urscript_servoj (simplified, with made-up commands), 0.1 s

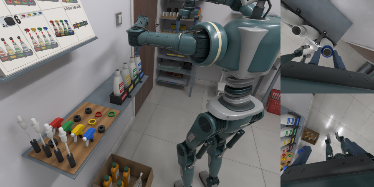R joints 113 2 -87 78 -68 98 -101, 411 68 355, 0 0 -100, 0 -100 0, 110. L joints 88 46 -84 76 78 -98 104, 552 341 198, 2 17 -99, 96 -26 -2, 38. Torso joints 481. Base. Camera -511 702 611, 78 -28 -56, -33 -94 1
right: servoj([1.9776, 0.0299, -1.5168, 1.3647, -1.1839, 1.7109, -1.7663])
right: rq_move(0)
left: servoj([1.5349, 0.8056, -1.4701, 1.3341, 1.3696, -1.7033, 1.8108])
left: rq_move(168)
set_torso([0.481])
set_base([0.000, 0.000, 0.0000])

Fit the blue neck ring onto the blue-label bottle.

right: servoj([1.9777, 0.0303, -1.5167, 1.3658, -1.1838, 1.7107, -1.7658])
left: servoj([1.5147, 0.8078, -1.4729, 1.3384, 1.3601, -1.6823, 1.8071])
left: rq_move(188)
set_base([0.000, 0.000, 0.0001])
